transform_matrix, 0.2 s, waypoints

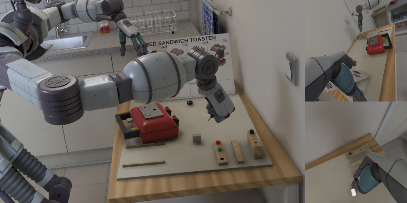R 826 -290 147, -21 70 -69, 58 -48 -66, 0, tips 21 43 153, 24 70 155, 9 56 78. L 511 316 239, 0 0 -100, -74 67 0, 115, tips 22 10 153, 30 -125 155, 6 -126 155. Base. Camera 703 -1709 754, -6 93 -35, 99 2 -11
right matrix: 0.789 0.578 -0.207 0.826 0.534 -0.479 0.697 -0.290 0.303 -0.660 -0.687 0.147; gripper: 0.000; thumb: 0.021 0.043 0.153; index: 0.024 0.070 0.155; middle: 0.009 0.056 0.078
left matrix: -0.670 -0.742 0.003 0.511 -0.742 0.670 0.002 0.316 -0.004 -0.001 -1.000 0.239; gripper: 0.115; thumb: 0.022 0.010 0.153; index: 0.030 -0.125 0.155; middle: 0.006 -0.126 0.155
base: 0.000 0.000 0.000

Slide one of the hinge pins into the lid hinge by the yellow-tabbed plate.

right matrix: 0.838 0.494 -0.232 0.802 0.459 -0.408 0.789 -0.275 0.295 -0.768 -0.569 0.146; gripper: 0.001; thumb: 0.025 0.058 0.148; index: 0.027 0.054 0.149
left matrix: -0.670 -0.742 0.003 0.511 -0.742 0.670 0.003 0.316 -0.004 -0.001 -1.000 0.239
